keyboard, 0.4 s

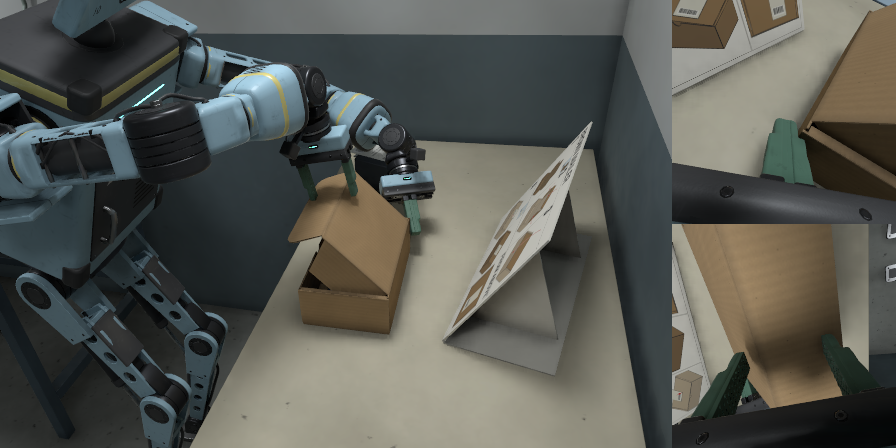R -49 572 961, 19 98 -5, -95 20 24, 72. L 114 711 1018, 10 56 -82, -99 -2 -13, 0. Base. Camera 771, -4 56 83, 100 8 0

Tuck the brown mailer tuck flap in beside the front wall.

R> d13 f38 s3
